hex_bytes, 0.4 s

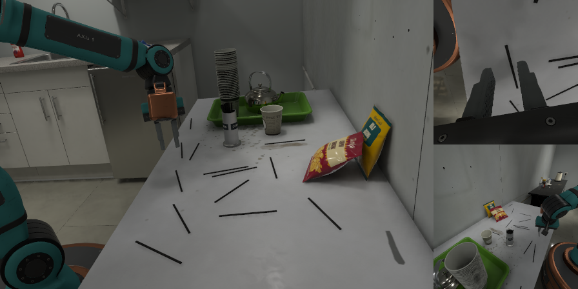R -168 356 896, 8 94 -34, 97 0 23, 28. Camera 431, -4 38 92, 99 11 0

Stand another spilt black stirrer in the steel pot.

76180E9C77FF67B801C46
